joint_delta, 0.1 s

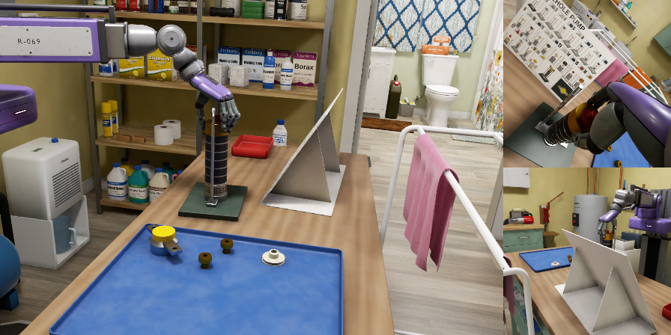R joints -22 91 23 -13 -56 21, 625 216 215, 0 0 -100, 100 8 0, 49, tips 15 15 122, 21 79 123, 4 79 123, -12 70 120, -27 72 107. Torso joints 705. Base. Camera 908 -838 503, -17 92 -34, 98 19 5

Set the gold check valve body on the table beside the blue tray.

R500516500502487496485t503535488i499475495m501487497r500500500 B500500500
